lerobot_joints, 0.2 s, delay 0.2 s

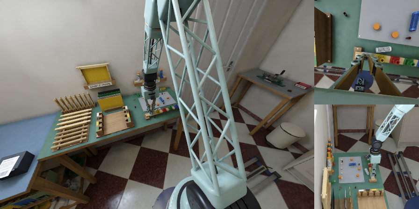R joints 1 36 118 0 26 -1, 693 -15 62, 0 0 -100, 0 -100 0, 17. Torso joints 160. Camera 59 179 710, 70 -28 -66, -37 -93 0
{"j1.pos": 1.3, "j2.pos": 35.6, "j3.pos": 118.2, "j4.pos": -0.1, "j5.pos": 26.2, "j6.pos": -1.3, "grip.pos": 10, "t1.pos": 160.3}

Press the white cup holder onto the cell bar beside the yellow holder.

{"j1.pos": 1.3, "j2.pos": 35.4, "j3.pos": 118.1, "j4.pos": -0.1, "j5.pos": 26.4, "j6.pos": -1.3, "grip.pos": 16, "t1.pos": 160.5}
